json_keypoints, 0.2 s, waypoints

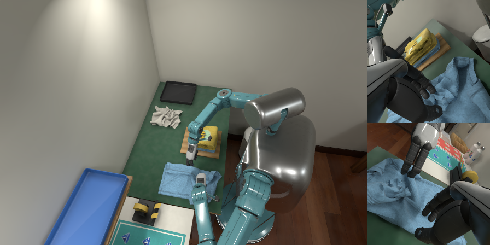R 409 68 83, -10 -2 -99, 6 100 -3, 23, tips 15 28 124, 21 66 125, 4 66 125. L 312 176 74, 5 -13 -99, -39 91 -14, 24, tips 15 -28 124, 21 -66 126, 4 -67 125. Base. Camera 168 592 1195, 30 -54 -78, -90 -42 -5
{"right": {"points": [421.2, 70.9, 202.3, 407.9, 46.7, 83.6, 410.7, 89.9, 82.3], "thumb": [15.2, 27.9, 124.4], "index": [21.1, 66.4, 125.4], "middle": [4.0, 66.0, 125.4]}, "left": {"points": [305.8, 190.9, 192.8, 303.2, 195.5, 70.9, 320.1, 155.6, 76.9], "thumb": [14.7, -27.6, 124.4], "index": [21.0, -66.3, 125.5], "middle": [4.2, -66.6, 125.1]}, "base": [0.0, 0.0, 0.000]}

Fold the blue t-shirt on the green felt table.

{"right": {"points": [422.0, 67.7, 212.3, 408.9, 43.9, 93.6, 411.9, 85.9, 92.3], "thumb": [15.3, 27.8, 124.4], "index": [21.0, 65.6, 125.3], "middle": [4.1, 66.1, 125.4]}, "left": {"points": [312.3, 193.5, 204.1, 307.9, 200.6, 82.4, 327.7, 161.7, 87.3], "thumb": [14.8, -28.0, 124.3], "index": [20.9, -65.5, 124.9], "middle": [4.2, -65.9, 125.0]}, "base": [-0.2, 0.0, 0.000]}
